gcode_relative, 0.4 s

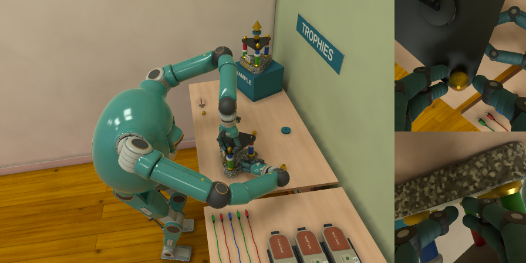R 466 -10 58, -56 72 -41, -83 -50 26, 4, tips 0 -11 146, 12 10 147, -12 10 147. L 398 -28 176, 0 0 -100, 80 -60 0, 27, tips 0 23 146, 12 -22 146, -12 -22 147. Base. Camera 422 -884 1056, -14 74 -66, 99 8 -11

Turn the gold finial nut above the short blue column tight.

T1 G91 G1 X0.0 Y0.0 Z0.0 A0.0 B0.0 C0.0 S0.0
T2 G91 G1 X0.1 Y1.1 Z0.3 A0.0 B-0.1 C-3.0 S14.0
T2 M100 (thumb) 0.0 -8.0 0.0
T2 M100 (index) 0.0 5.5 1.1
T2 M100 (middle) 0.0 7.3 0.1
